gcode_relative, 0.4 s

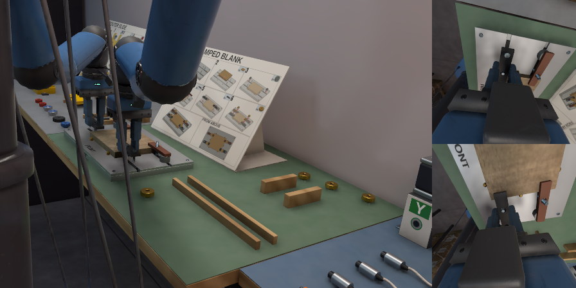R 398 198 60, -1 0 -100, 91 -41 -1, 24. L 494 411 59, 0 0 -100, 91 -41 0, 24. Base. Camera -399 -515 429, 82 48 -31, 53 -85 8

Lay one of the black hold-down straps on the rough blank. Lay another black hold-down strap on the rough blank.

T1 G91 G1 X-0.5 Y0.2 Z-8.7 A0.0 B0.0 C0.0 S0.2
T2 G91 G1 X0.5 Y0.3 Z-7.7 A0.0 B0.0 C0.0 S0.0
